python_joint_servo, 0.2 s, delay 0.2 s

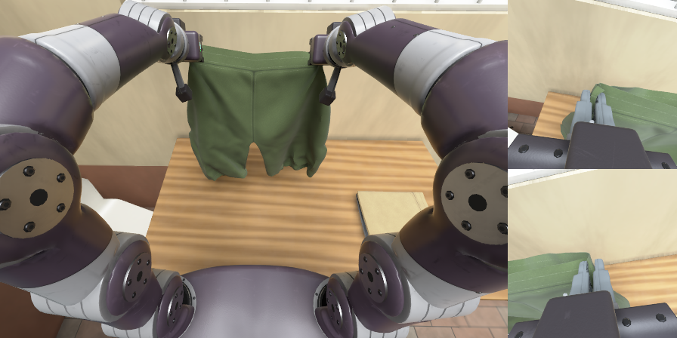R joints -6 6 -15 109 -13 23 15, 550 -154 1346, 84 1 -54, 1 -100 0, 9. L joints -6 5 -13 106 -14 24 16, 551 159 1351, 85 1 -53, 1 -100 -1, 8. Torso joints 738. Base. Camera 16 1 1605, 60 1 -80, 1 -100 0
right.servo_j([-0.110, 0.111, -0.257, 1.895, -0.224, 0.396, 0.264])
right.gripper.move(0.009)
left.servo_j([-0.106, 0.093, -0.219, 1.858, -0.252, 0.414, 0.284])
left.gripper.move(0.008)
torso.move(0.738)
base.move(0.000, 0.000, 0.000)

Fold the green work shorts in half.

right.servo_j([-0.110, 0.111, -0.256, 1.897, -0.231, 0.396, 0.270])
right.gripper.move(0.005)
left.servo_j([-0.105, 0.093, -0.218, 1.860, -0.258, 0.413, 0.288])
left.gripper.move(0.005)
